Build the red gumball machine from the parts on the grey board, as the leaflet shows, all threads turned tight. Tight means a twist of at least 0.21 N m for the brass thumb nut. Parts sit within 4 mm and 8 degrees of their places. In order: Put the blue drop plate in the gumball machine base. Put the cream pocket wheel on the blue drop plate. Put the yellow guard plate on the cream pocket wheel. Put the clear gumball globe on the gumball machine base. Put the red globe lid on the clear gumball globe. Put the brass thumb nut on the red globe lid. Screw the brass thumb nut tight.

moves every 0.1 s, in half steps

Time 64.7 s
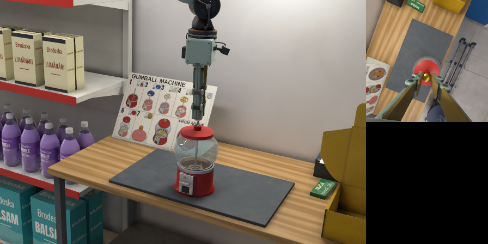C520 R517622625500600500478500402029e415482606

R502508499
R502512499
R500514500
R500514500
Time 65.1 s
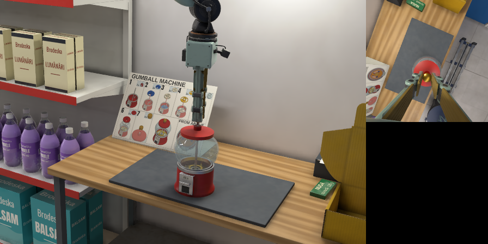C520 R517625625500600500478500402029e415483606

R500514500
R500512500
R500508500
R500504500
hold
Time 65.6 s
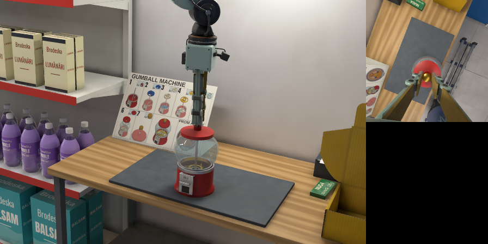C520 R517627625500600500478500402029e416484606

hold
R500504500500534500500
R500504500500566500500
R500504500500582500500
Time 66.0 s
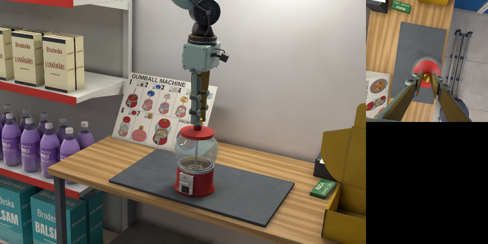C520 R517627625500600500450500413029e416484606

R500504500500584500500
R500504500500584500500
R500504500500584500500
R500504500500584500500
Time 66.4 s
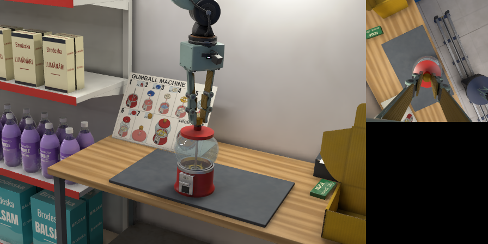C520 R517627625500600500410500457029e416485606

R500502500500584500500
R500502500500584500500
R500502500500582500500
R500502500500582500500
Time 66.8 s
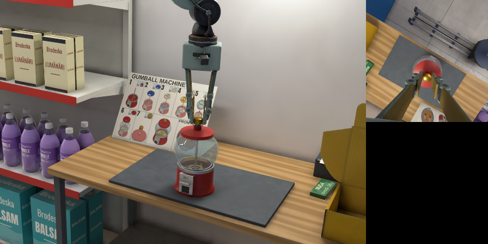C520 R517627625500600500401500516029e416485606

R500502500500582500500
R500502500500582500500
R500502500500582500500
R500502500500582500500
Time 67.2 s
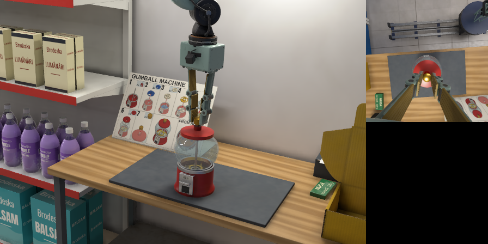C520 R517627625500600500428500569029e416485606

R500502500500582500500
R500502500500582500500
R500502500500582500500
R500502500500584500500
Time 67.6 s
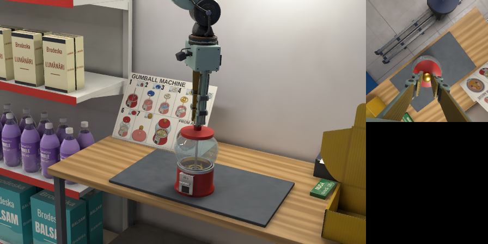C520 R517627625500600500480500598029e416485606

R500502500500582500500
R500502500500582500500
R500502500500582500500
R500502500500582500500
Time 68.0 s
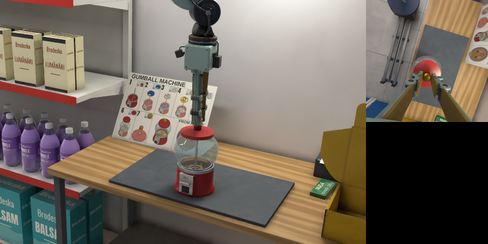C520 R517627625500600500539500592029e416485606

R500502500500582500500
R500502500500582500500
R500502500500582500500
R500502500500582500500
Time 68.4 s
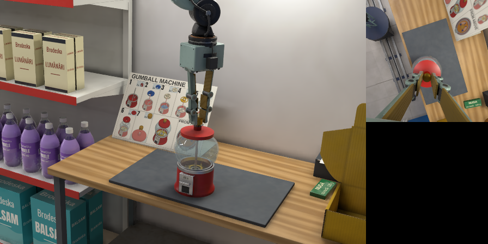C520 R517627625500600500584500553029e416484606

R500502500500582500500
R500502500500582500500
R500502500500582500500
R500502500500582500500
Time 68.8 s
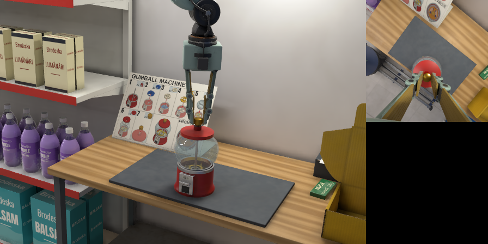C520 R517627625500600500600500496029e416484606

R500502500500582500500
R500502500500582500500
R500502500500582500500
R500502500500582500500
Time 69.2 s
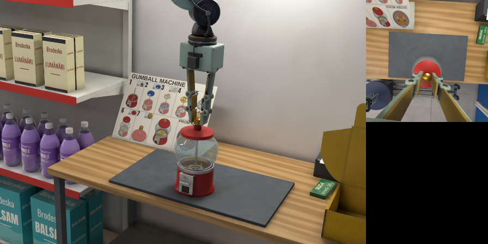C520 R517627625500600500580500440029e416484606

R500502500500582500500
R499502498500576500500
R499502498500558500500
R500502500500538500500
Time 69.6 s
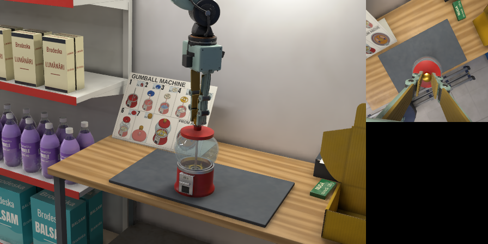C520 R517627625500600500546500411029e416484606

R500502500500518500500
hold
hold
R499502498500500500510
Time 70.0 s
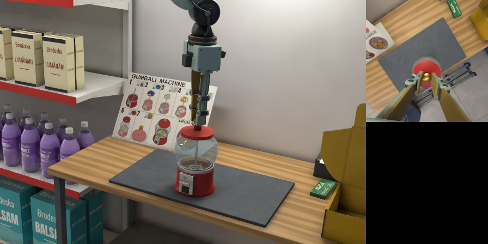C520 R517627625500600500538500408029e416484606

R499502498500500500507
hold
R503498501
R503498501500488500500
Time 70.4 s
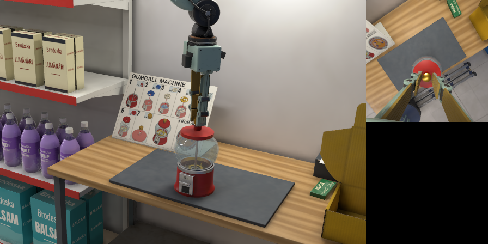C520 R517628625500600500538500408036e416484606

R501500502500458500500
R500500500500430500500
R500500500500418500500
R500498500500416500500
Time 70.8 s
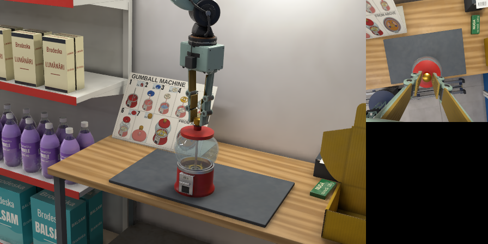C520 R517628625500600500578500437036e416484606

R500500500500416500500
R500500500500416500500
R500500500500416500500
R500500500500416500500
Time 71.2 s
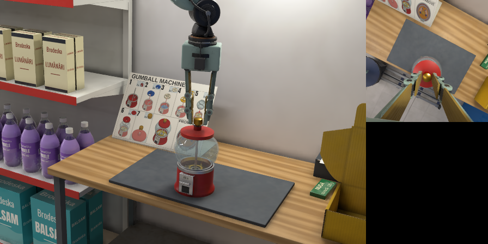C520 R517627625500600500600500494036e416484606

R500498500500416500500
R500500500500416500500
R500500500500416500500
R500500500500416500500
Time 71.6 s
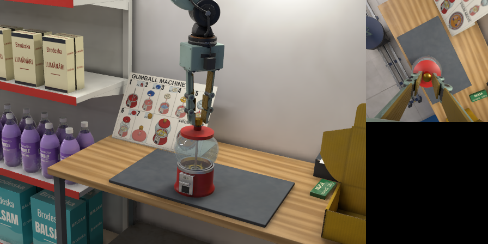C520 R517627625500600500585500553036e416484606

R500500500500418500500
R500500500500416500500
R500500500500416500500
R500500500500416500500
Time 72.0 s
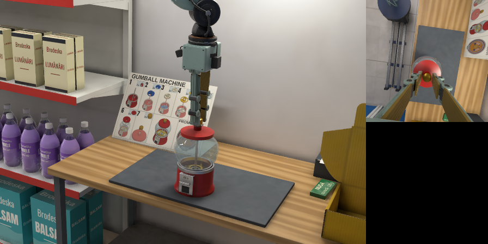C520 R517627625500600500539500592036e416484606

R500500500500418500500
R500500500500418500500
R500500500500416500500
R500500500500416500500
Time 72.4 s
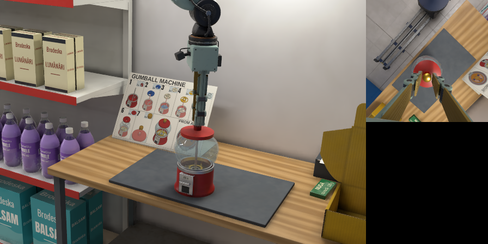C520 R517627625500600501479499598036e416485606

R500500500500416500500
R500500500500418500500
R500500500500418500500
R500500500500416500500
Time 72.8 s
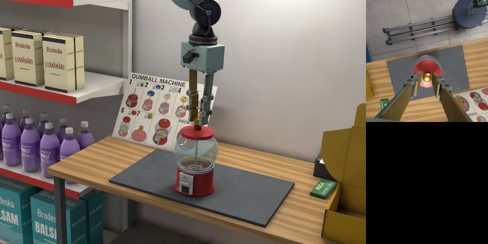C520 R517627625500600500427499568036e416485606

R500500500499416498500
R500500500499416498500
R498500501500416500500
R500500500500416500500
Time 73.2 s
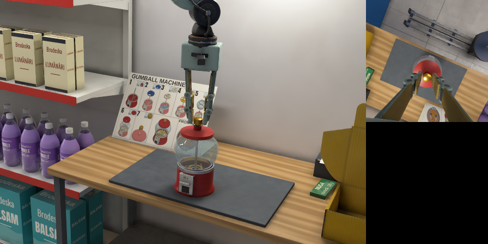C520 R517627625500600500401500513036e416484606

R500500500500418500500
R500500500500418500500
R500500500500416500500
R500500500500416500500
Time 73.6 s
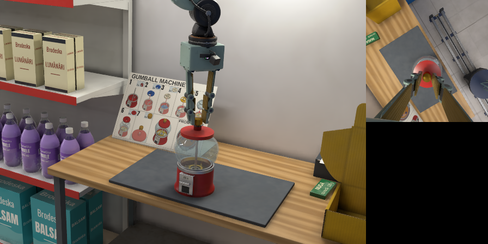C520 R517627625500600500411500454036e416485606

R500500500500416500500
R500500500500416500500
R500500500500418500500
R500500500500418500500
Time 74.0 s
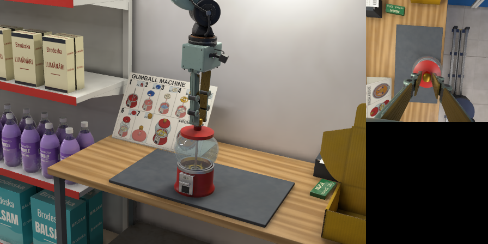C520 R517627625500600500454500411036e416485606

R500500500500418500500
R500502500500432500500
R500500500500454500500
R500500500500476500500
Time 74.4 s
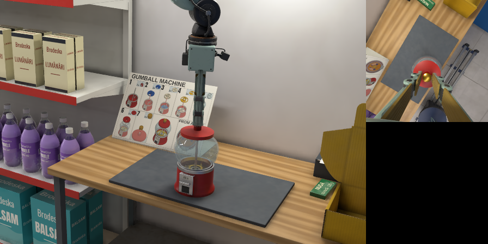C520 R517627625500600500496500400036e416485606

hold
hold
R500500500500500500464
hold
hold
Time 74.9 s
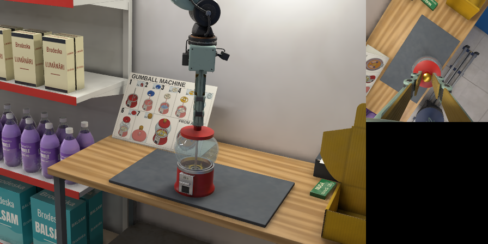C520 R517627625500600500498500400036e416485606

hold
hold
hold
R500500500500504500500
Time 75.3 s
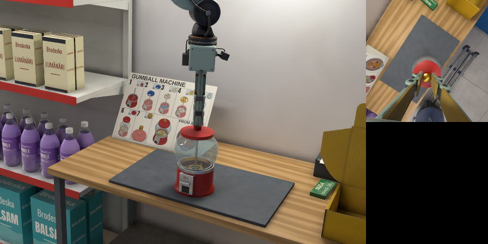C520 R517627625500600500498500400028e416485606

R500500500500528500500
R500500500500560500500
R500500500500580500500
R500500500500584500500
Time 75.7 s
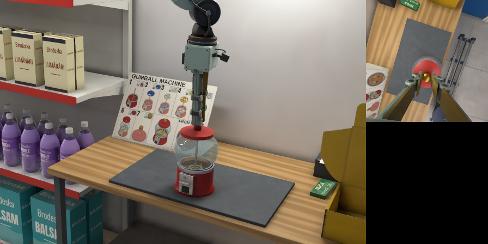C520 R517627625500600500470500405028e416485606

R500500500500584500500
R500500500500582500500
R500500500500584500500
R500500500500584500500
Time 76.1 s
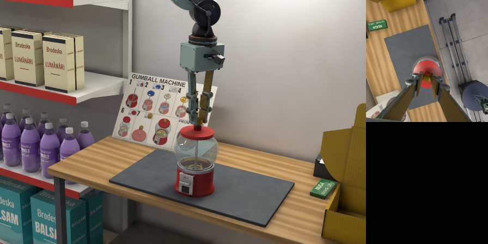C520 R517628625500600500416500446028e416485606

R500500500500584500500
R500500500500584500500
R500500500500584500500
R500500500500584500500
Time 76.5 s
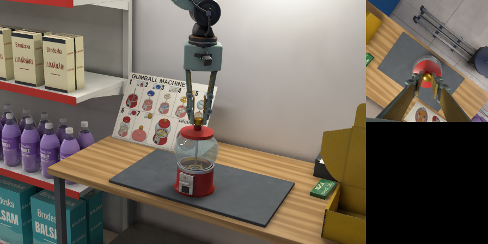C520 R517628625500600500400500505028e416485606

R500500500500584500500
R500500500500584500500
R499500498500582500500
R499500498500582500500
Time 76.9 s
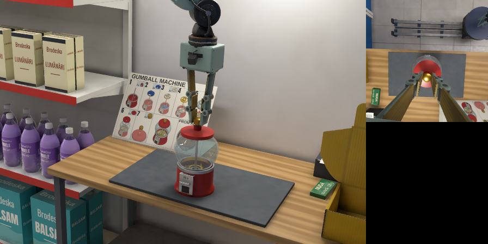C520 R517628625500600500421500561028e416485606

R500500500500584500500
R500500500500584500500
R500500500500584500500
R500500500500584500500
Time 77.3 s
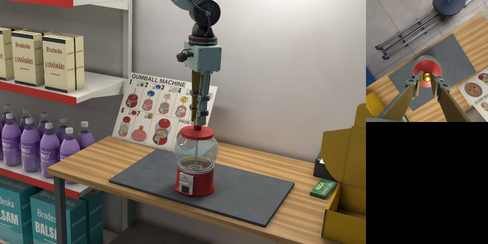C520 R517628625500600500471500596028e416485606

R500500500500584500500
R500500500500582500500
R500500500500584500500
R500500500500584500500
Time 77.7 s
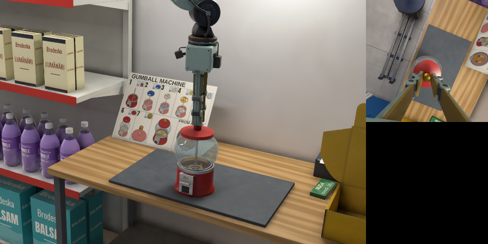C520 R517628625500600500531500595028e416485606

R500500500500584500500
R500500500500584500500
R500500500500584500500
R500500500500584500500
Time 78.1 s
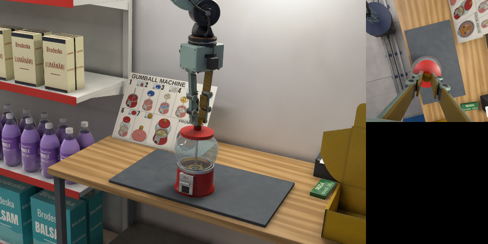C520 R517628625500600500580500560028e416485606

R500500500500582500500
R500500500500584500500
R500500500500584500500
R500500500500584500500
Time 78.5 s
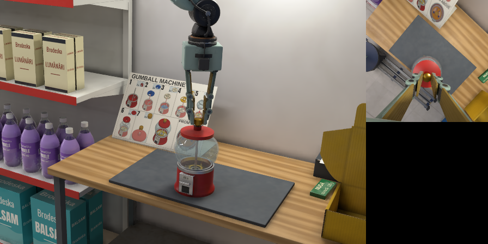C520 R517628625500600500600500503028e416485606

R500500500500584500500
R500500500500584500500
R500500500500584500500
R500500500500582500500
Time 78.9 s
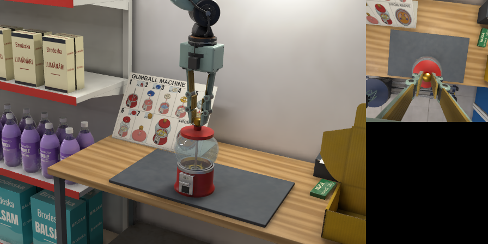C520 R517628625500600500583500445028e416485606

R500500500500584500500
R500500500500574500500
R500500500500556500500
R500500500500534500500
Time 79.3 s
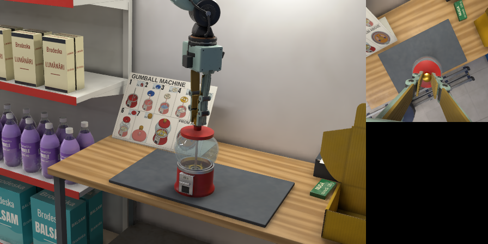C520 R517628625500600500544500410028e416485606

hold
hold
hold
R500500500500500500510
R500500500500500500508
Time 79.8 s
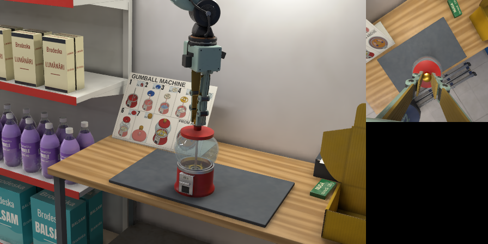C520 R517628625500600500538500408028e416485606

hold
hold
R500500500500484500500
R500500500500452500500
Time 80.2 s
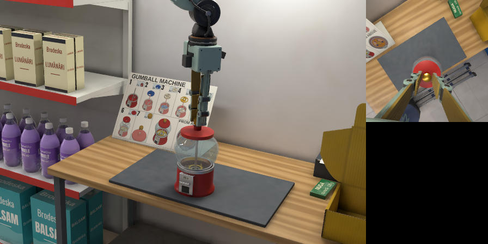C520 R517628625500600500542500409037e416485606

R500500500500426500500
R500500500500418500500
R500500500500416500500
R500500500500416500500
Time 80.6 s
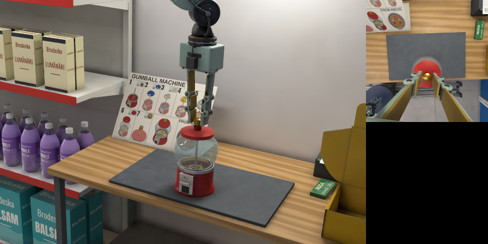C520 R517628625500600500584500446037e416485606

R500500500500416500500
R500500500500416500500
R502500499500416500500
R502500499501416502500
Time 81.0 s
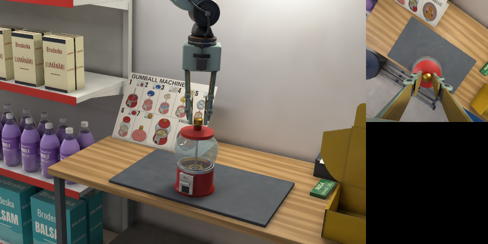C520 R517628625500600500600500505037e416485606

R500500500501418502500
R500500500500418500500
R498500501500416500500
R498500501500416500500
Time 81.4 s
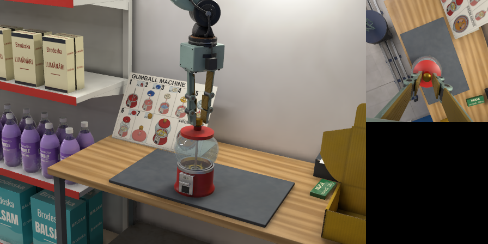C520 R517628625500600500579500561037e416485606

R500502500500416500500
R500500500500416500500
R500500500500416500500
R500500500500418500500
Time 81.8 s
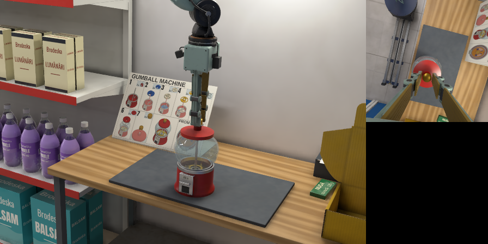C520 R517628625500600500529500596037e416485606

R500500500500418500500
R500500500500418500500
R500500500500416500500
R500500500500416500500
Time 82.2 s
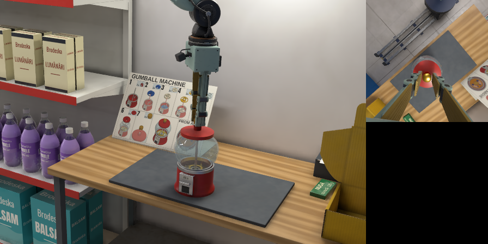C520 R517628625500600500469500595037e416485606

R500500500500416500500
R500500500500416500500
R500500500500418500500
R500500500500418500500
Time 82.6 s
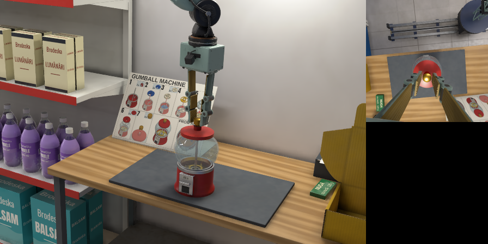C520 R517628625500600500420500560037e416485606

R500500500500416500500
R500500500500416500500
R500500500500416500500
R500500500500416500500
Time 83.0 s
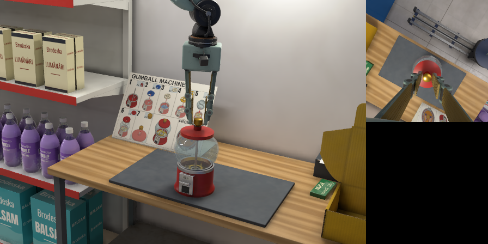C520 R517628625500600500400500502037e416485606

R500500500500418500500
R500500500500418500500
R500500500500416500500
R500500500500416500500
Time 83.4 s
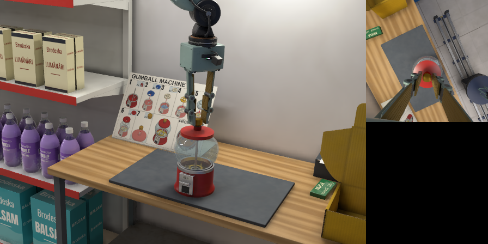C520 R517628625500600500413500451037e416485606

R500500500500416500500
R500500500500416500500
R500500500500416500500
R500500500500420500500
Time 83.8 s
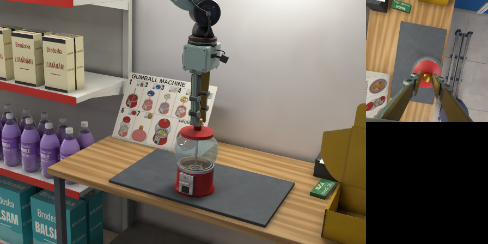C520 R517628625500600500457500410037e416485606

R500500500500438500500
R500500500500458500500
R500500500500480500500
hold
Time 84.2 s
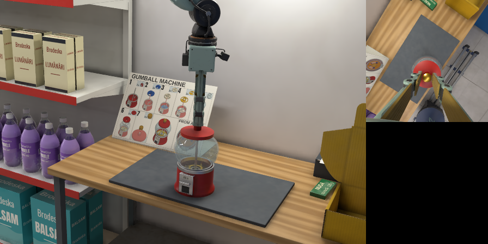C520 R517628625500600500497500400037e416485606

R500500500500500500500
R500500500500500500463
hold
hold
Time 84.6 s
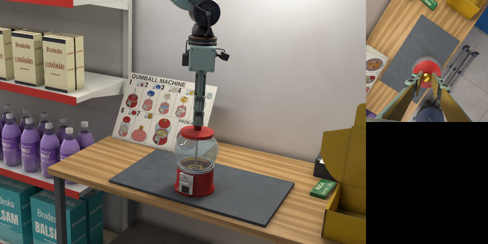C520 R517628625500600500498500400029e416485606

hold
R500500500500506500500
R500500500500534500500
R500500500500566500500
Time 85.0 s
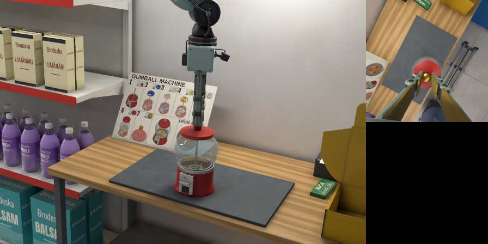C520 R517628625500600500481500402029e416485606

R500500500500582500500
R500500500500584500500
R500500500500584500500
R500500500500584500500
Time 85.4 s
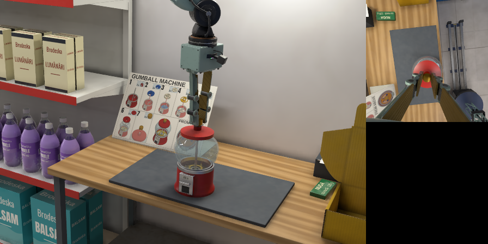C520 R517628625500600500428500431029e416485606

R500500500500584500500
R500500500500584500500
R500500500500582500500
R500500500500582500500
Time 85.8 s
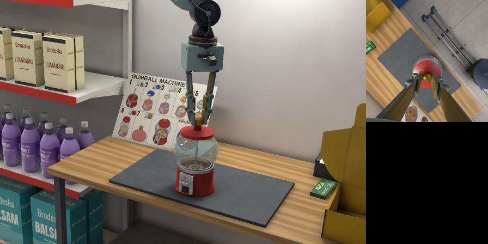C520 R517628625500600500401500484029e416485606

R500500500500584500500
R500500500500584500500
R500500500500584500500
R500500500500584500500
